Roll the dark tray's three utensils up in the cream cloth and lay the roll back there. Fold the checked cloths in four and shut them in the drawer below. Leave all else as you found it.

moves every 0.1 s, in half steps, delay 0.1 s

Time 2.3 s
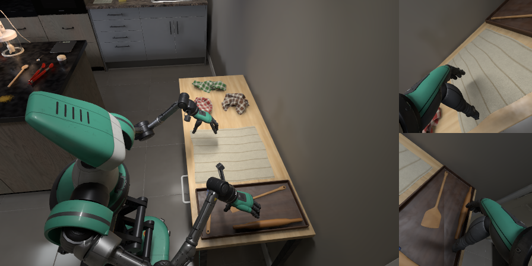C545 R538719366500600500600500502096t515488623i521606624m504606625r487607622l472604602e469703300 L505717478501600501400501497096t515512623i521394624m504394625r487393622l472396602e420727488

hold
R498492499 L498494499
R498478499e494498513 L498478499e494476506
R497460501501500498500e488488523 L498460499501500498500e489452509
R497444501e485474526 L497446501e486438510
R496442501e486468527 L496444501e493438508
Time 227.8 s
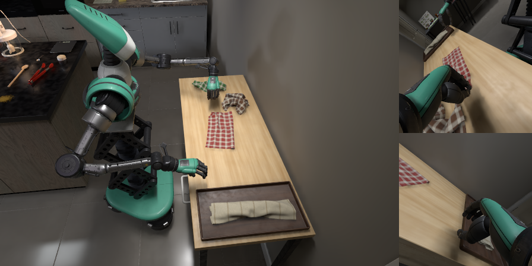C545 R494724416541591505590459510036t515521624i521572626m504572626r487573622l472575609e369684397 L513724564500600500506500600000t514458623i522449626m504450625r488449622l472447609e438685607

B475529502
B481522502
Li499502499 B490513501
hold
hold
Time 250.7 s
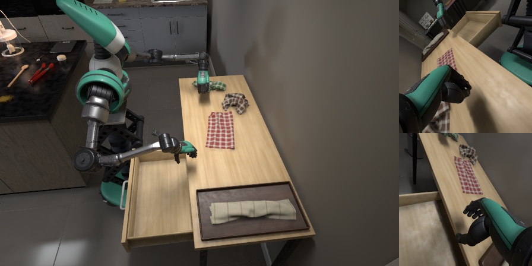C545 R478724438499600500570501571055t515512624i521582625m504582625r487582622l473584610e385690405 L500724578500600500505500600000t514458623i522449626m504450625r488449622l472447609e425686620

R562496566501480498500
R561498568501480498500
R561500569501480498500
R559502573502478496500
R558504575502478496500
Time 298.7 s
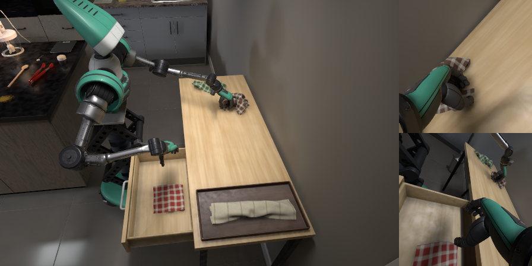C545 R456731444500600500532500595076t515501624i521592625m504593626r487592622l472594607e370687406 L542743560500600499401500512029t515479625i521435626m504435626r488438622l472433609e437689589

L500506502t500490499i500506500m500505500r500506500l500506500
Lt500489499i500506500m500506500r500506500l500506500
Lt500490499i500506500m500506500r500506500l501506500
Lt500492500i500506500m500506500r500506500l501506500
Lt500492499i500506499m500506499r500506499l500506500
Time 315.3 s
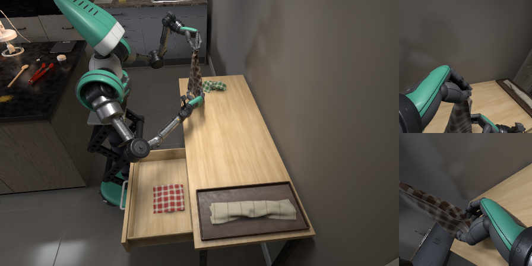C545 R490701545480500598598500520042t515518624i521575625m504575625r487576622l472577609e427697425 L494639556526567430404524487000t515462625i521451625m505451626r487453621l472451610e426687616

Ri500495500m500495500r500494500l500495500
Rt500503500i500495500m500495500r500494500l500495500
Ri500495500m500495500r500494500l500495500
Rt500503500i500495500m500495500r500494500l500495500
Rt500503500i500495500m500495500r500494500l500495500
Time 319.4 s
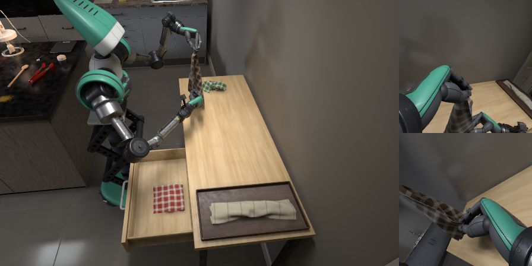C545 R491701543483505598598500517000t516534626i524548625m505551627r487547621l472549609e428693422 L493639557526565429404523486000t515462625i521451625m505451626r487453621l472451610e426688616

R509478445472514493500 L493516516486500507500
R509476445472514493500 L495516516486500507500
R509476447472514493500e496418462 L497516514486500507500
R509472447472512493500e492422468 L497518510484500505500
R507472450472512493500e489426473 L496520508486500505500
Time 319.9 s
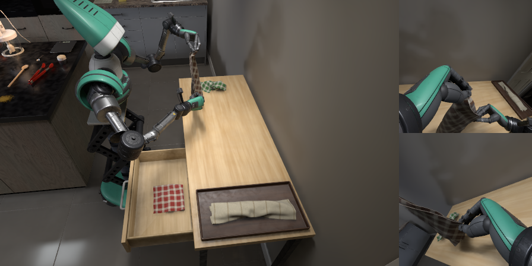C545 R494696528497531595600496504000t516534626i524548625m505551627r487547621l472549609e429672410 L492643561522557421403516484000t515462625i521451625m505451626r487453621l472451610e421694616

R508470452472514493500 L496520506486500507500
R508468456472512493500 L498518504488500505500
R506468458474510493500 L500520502488500505500
R506466458476508493500 L500522500490500503500
R506464460476506491500 L500524498490500503500
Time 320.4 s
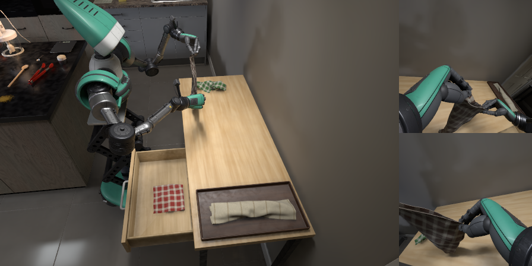C545 R497689515510552585599490495000t516534626i524548625m505551627r487547621l472549609e425657404 L491648562520548415402510482000t515462625i521451625m505451626r487453621l472451610e416701614

R506462460478506491500 L502524496492500502500
R504460462478504493500 L502524494492500502500
R504456464478504493500 L502526494492498502500
R504452466478506491500 L502528492492498502500
R504450466478506491500 L503528490492500502500
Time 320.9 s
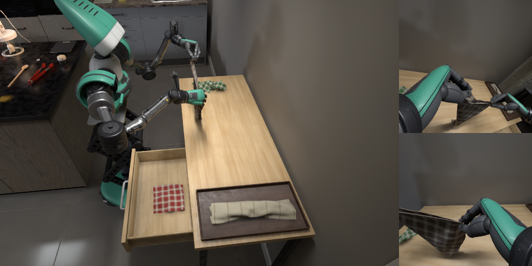C545 R498679504518567572598482493000t516534626i524548625m505551627r487547621l472549609e419651401 L492655560520542411402507481000t515462625i521451625m505451626r487453621l472451610e411706612

R504450466478506493500 L503528488492500502500
R504448468478506493500 L503530486492500502500
R502448470480506493500 L503530484492500502500
R501456476484504493500 L503524486492498500500
R501468484488502495500 L503518490
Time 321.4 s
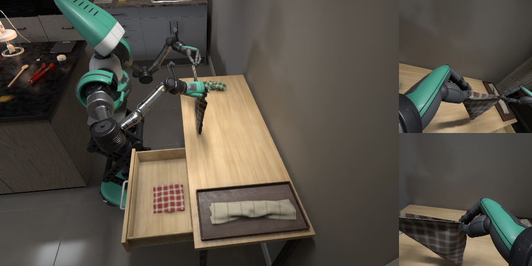C545 R500666495526578557596473492000t516534626i524548625m505551627r487547621l472549609e416648400 L493662557519536408402503481000t515462625i521451625m505451626r487453621l472451610e406712608

R500484492 L502508496498500500500
R500492498
R500498500500500500500
hold
hold
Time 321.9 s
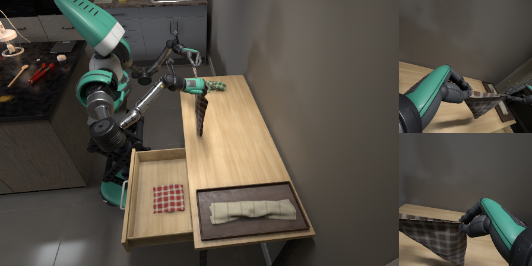C545 R500664494528580553596471493000t516534626i524548625m505551627r487547621l472549609e415647400 L493664556519534408402503481000t515462625i521451625m505451626r487453621l472451610e404713606

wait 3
R498510508506498502500t502530488i495487494 L498490502506500500500
R497520518512498503500t501519492i497495497m499499497r499508502l498507501 L496480504514498497500
R495530528520496507500t499497498i497514502m499513500r499521502l497519502 L494468508524496497500
R496538536524494509500t499481499i496529501m499523499r499528501l500529500 L494460508528496497500
R494542540526494509500t500476500i498529500m500526500r500520499l502524499e512504501 L495454510530496494500
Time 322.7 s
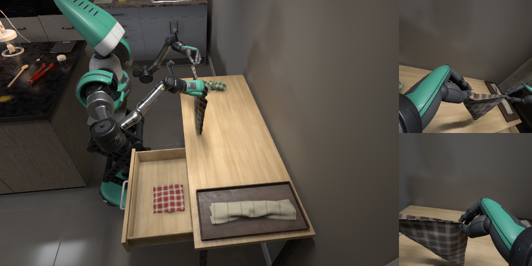C545 R499667497525576560596475492001t515536624i523550625m504554626r487555623l470556611e416648400 L493661557521542412402506480000t515462625i521451625m505451626r487453621l472451610e407710609

R494544540526494509500t500481500i498519499m500517499r502509499 L494454508532496494500
R494542540528494509500i499509499m500508499r501507499l502506499 L494454508532496494500
R494542536527494511500t500499500 L494458508530496494500
R494534530522494507500 L494466506524498497500
R495524522516496505500 L496476506516498497500
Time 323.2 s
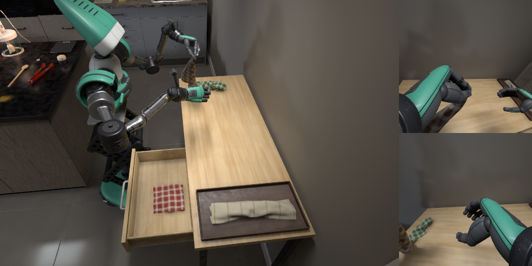C545 R497678508515562577599485493050t515514624i521579625m504579625r487578622l473581609e420650402 L491650559526563427404516479000t515462625i521451625m505451626r487453621l472451610e418696617

R497512512 L498488502508500500500
hold
L498498500500500500500
hold
hold
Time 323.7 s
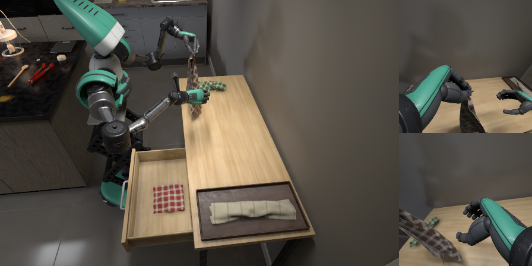C545 R497681512512556582599488493050t515514624i521579625m504579625r487580622l473581609e421652402 L491647560527568432404518479000t515462625i521451625m505451626r487453622l472451610e421692618

hold
R500504498504498502500 L502496498506500498500
R500510496510496501500 L502494496510500495500
R500518494516494503500 L502490494516500495500
R500524494520494503500 L502488492520500495500
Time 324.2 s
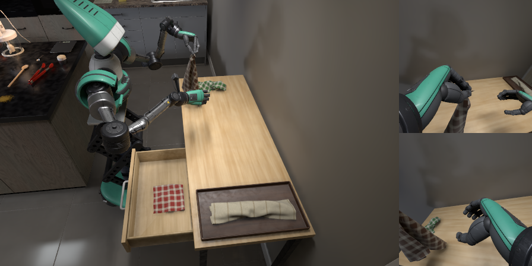C545 R497681511511555583599489494050t515514624i521579625m504579625r487580622l473581609e420653402 L491647560528570434404519480000t515462625i521451625m505451626r487453622l472451610e422691618

R500524494520494505500 L502488492522500493500
R500524494520494505500 L502488492520500493500
R500522494520492503500 L500488492520500493500
R500526494522492503500 L500488492522502493500
R500524494522492505500 L502488492522500493500
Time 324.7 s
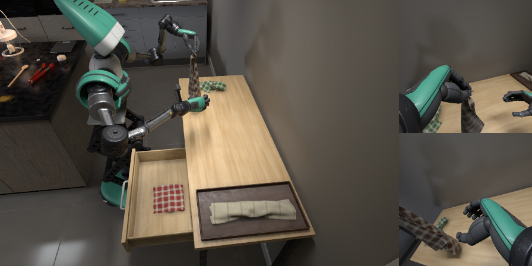C545 R496687510504538592600493499050t515514624i521579625m504579625r487580622l473581609e419657401 L492644559532579448405528484000t515461625i521451625m505451626r487453622l472451610e426684619

R500526494520494505500 L502488492522500493500
R500524494520494505500 L502488492520500493500
R500526494522494505500 L502488494520500495500
R500524496522492505500 L502488492522500493500
R500526494520494505500 L502488492522500493500
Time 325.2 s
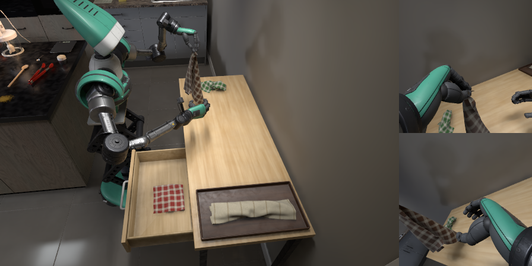C545 R496693509496520598600497505050t515514624i521579625m504579625r487580622l473581609e416669402 L493641557536586464407535490000t515461625i521451625m505451626r487453622l472451610e430677619

R500524494520494503500 L502490492522502493500
R500524494520494503500e495540512 L502490492520502495500
R500520496518494503500 L500492494516500495500
R500514498512496503500 L500494496512500495500
R500506500506498502500 L500496498
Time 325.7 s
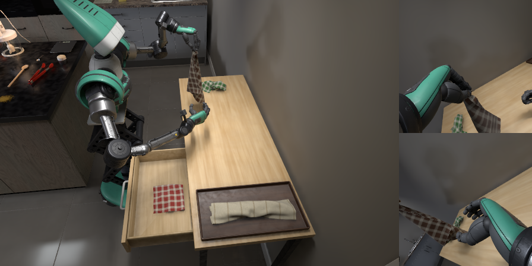C545 R496698508490504599600499510050t515514624i521579625m504579625r487580622l473581609e415679405 L493639556540589478409540497000t515461625i521451625m505451626r487453622l472451610e433671618

hold
hold
hold
hold
hold
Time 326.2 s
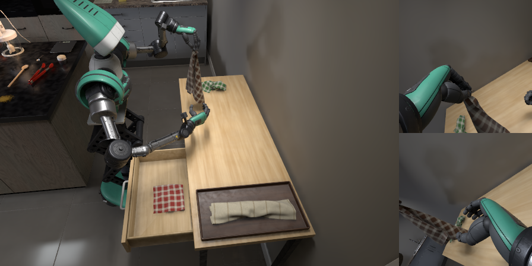C545 R496699508489500599599500511050t515514624i521579625m504579625r487580622l473581609e415680405 L493639556542589482409542499000t515461625i521451625m505451626r487453622l472451610e433670618

hold
hold
hold
hold
hold
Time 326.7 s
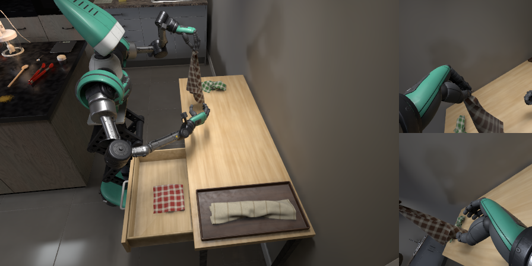C545 R496699508489500599599500511050t515514624i521579625m504579625r487580622l473581609e415680405 L493639556542589482409542499000t515461625i521451625m505451626r487453622l472451610e433670618

hold
hold
hold
hold
hold
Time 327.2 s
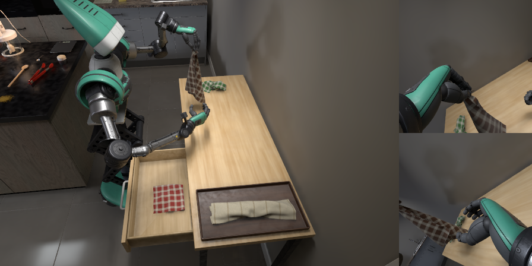C545 R496699508489500599599500511050t515514624i521579625m504579625r487580622l473581609e415680405 L493639556542589482409542499000t515461625i521451625m505451626r487453622l472451610e433670618

hold
hold
hold
hold
hold
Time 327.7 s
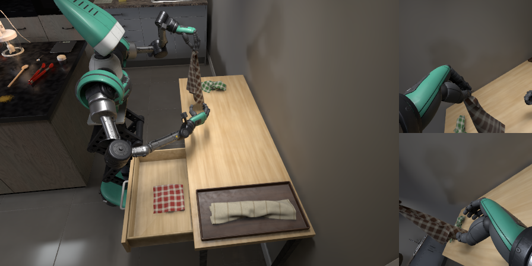C545 R496699508489500599599500511050t515514624i521579625m504579625r487580622l473581609e415680405 L493639556542589482409542499000t515461625i521451625m505451626r487453622l472451610e433670618

hold
hold
hold
hold
hold
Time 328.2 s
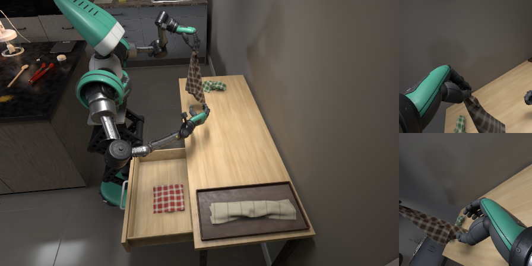C545 R496699508489500599599500511050t515514624i521579625m504579625r487580622l473581609e415680405 L493639556542589482409542499000t515461625i521451625m505451626r487453622l472451610e433670618

hold
hold
hold
hold
hold
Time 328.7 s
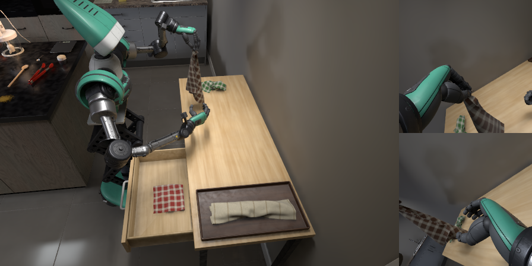C545 R496699508489500599599500511050t515514624i521579625m504579625r487580622l473581609e415680405 L493639556542589482409542499000t515461625i521451625m505451626r487453622l472451610e433670618

hold
hold
hold
hold
hold
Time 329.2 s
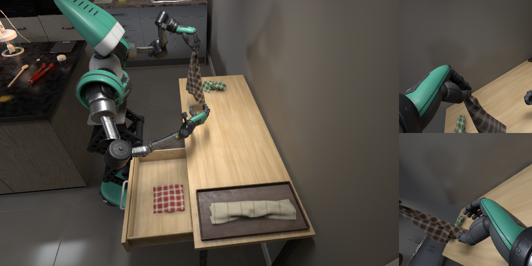C545 R496699508489500599599500511050t515514624i521579625m504579625r487580622l473581609e415680405 L493639556542589482409542499000t515461625i521451625m505451626r487453622l472451610e433670618

hold
hold
hold
hold
hold
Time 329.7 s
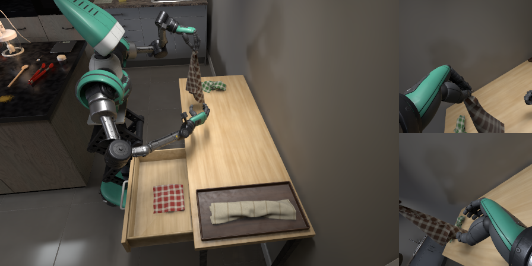C545 R496699508489500599599500511050t515514624i521579625m504579625r487580622l473581609e415680405 L493639556542589482409542499000t515461625i521451625m505451626r487453622l472451610e433670618

hold
hold
hold
hold
hold
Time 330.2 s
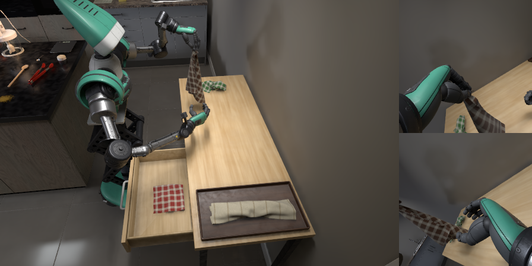C545 R496699508489500599599500511050t515514624i521579625m504579625r487580622l473581609e415680405 L493639556542589482409542499000t515461625i521451625m505451626r487453622l472451610e433670618

hold
hold
hold
hold
hold
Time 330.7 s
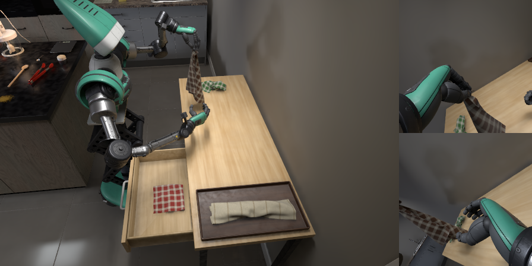C545 R496699508489500599599500511050t515514624i521579625m504579625r487580622l473581609e415680405 L493639556542589482409542499000t515461625i521451625m505451626r487453622l472451610e433670618

hold
hold
hold
hold
hold
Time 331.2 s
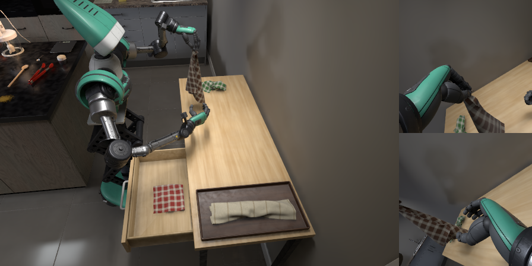C545 R496699508489500599599500511050t515514624i521579625m504579625r487580622l473581609e415680405 L493639556542589482409542499000t515461625i521451625m505451626r487453622l472451610e433670618

hold
hold
hold
hold
hold
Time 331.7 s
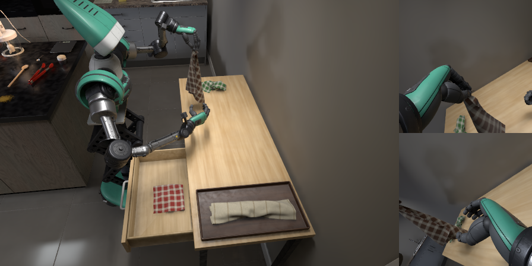C545 R496699508489500599599500511050t515514624i521579625m504579625r487580622l473581609e415680405 L493639556542589482409542499000t515461625i521451625m505451626r487453622l472451610e433670618

hold
hold
hold
hold
hold
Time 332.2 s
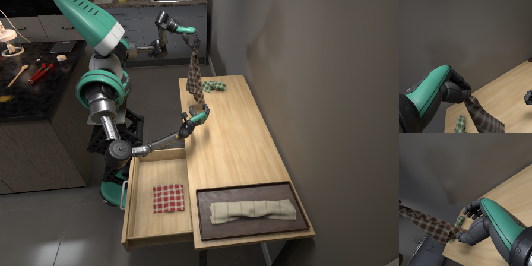C545 R496699508489500599599500511050t515514624i521579625m504579625r487580622l473581609e415680405 L493639556542589482409542499000t515461625i521451625m505451626r487453622l472451610e433670618

hold
hold
hold
hold
hold
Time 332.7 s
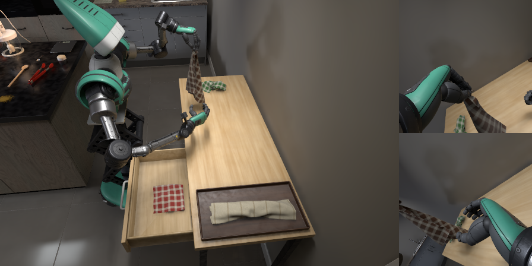C545 R496699508489500599599500511050t515514624i521579625m504579625r487580622l473581609e415680405 L493639556542589482409542499000t515461625i521451625m505451626r487453622l472451610e433670618

hold
hold
hold
hold
hold
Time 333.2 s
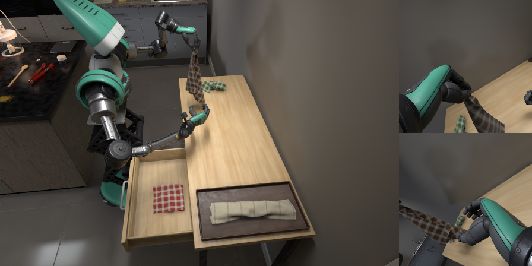C545 R496699508489500599599500511050t515514624i521579625m504579625r487580622l473581609e415680405 L493639556542589482409542499000t515461625i521451625m505451626r487453622l472451610e433670618

hold
hold
R511500513500494500500t500505500i500496500m500496500r500496500l500497500
R523500527500486500500t500511500i500491500m500491500r500490500l500492500
R534502540500478500500t500512500i500488500m500488500r500488500l500489500
R539504548500474500500t500503500i500499500m500499500r500495500l500495500
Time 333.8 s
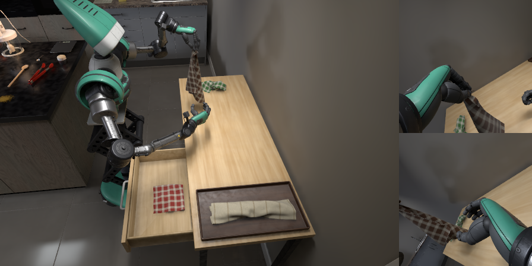C545 R497699509486500599599500514046t515516625i521578625m504577625r487578622l473580609e419680407 L493639556542589482409542499000t515461625i521451625m505451626r487453622l472451610e433670618

R535502552500474500500t501510498i500496499m500498499r500496500l500495500
R527502553498472500500t500503500i500497500m500497500
R517502553498472500500t500506499i500496500m500496500
R511502554498472500500t501512497i500493499m500495499
R505502552500474500500t500499500i500499500m500499500
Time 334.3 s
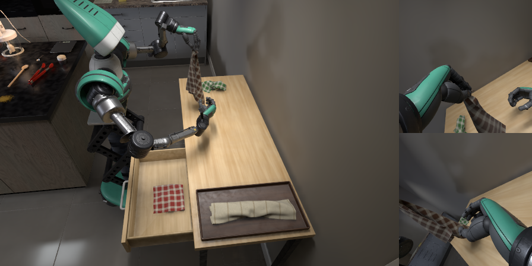C545 R504700522463500593593500537025t515529624i521568625m504569625r487568622l473570609e436681421 L493639556542589482409542499000t515461625i521451625m505451626r487453622l472451610e433670618

R499502552500476500500t500504499i500498500m500498500
R487504553500480500500t499492502i500502501m500500501
R478502549500482500500
R476502539500484500500
R481500527500488500500
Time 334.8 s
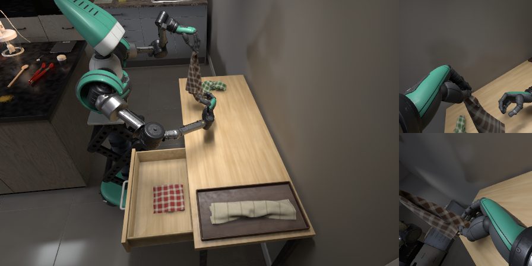C545 R503701535444500583583500556020t515531623i521566625m504566625r487567622l473569609e446681433 L493639556542589482409542499000t515461625i521451625m505451626r487453622l472451610e433670618

R489500515
hold
hold
hold
hold
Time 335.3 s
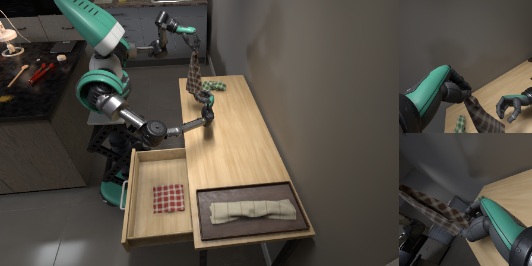C545 R499701540438500578578500562024t515527624i521566625m504566625r487567622l473569609e447682436 L493639556542589482409542499000t515461625i521451625m505451626r487453622l472451610e433670618

hold
hold
hold
R496498504
R491498510
